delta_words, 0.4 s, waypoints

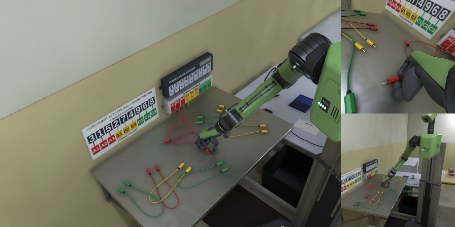R 85 1031 929, -6 99 -16, -92 0 40, 11, tips 17 28 107, 18 64 108, 7 43 67, -10 41 60. Base. Camera 1030, -5 65 76, 100 8 0

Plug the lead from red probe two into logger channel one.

R up 7 close 1t500501499i500501500m499500506r501500506 B500500500
